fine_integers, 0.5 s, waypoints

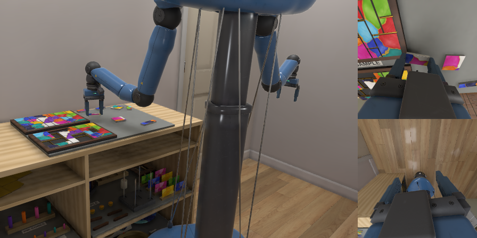R 403 -624 131, 0 0 -100, -78 -62 0, 94. L 378 506 62, 1 0 -100, 21 -98 0, 59. Base. Camera -1180 497 532, 92 -26 -30, -25 -97 6
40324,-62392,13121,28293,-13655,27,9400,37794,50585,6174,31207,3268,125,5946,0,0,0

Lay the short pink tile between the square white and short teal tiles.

40323,-62396,13117,28288,-13653,25,9400,26352,58978,6114,30625,-7071,-78,5348,9,4,-1
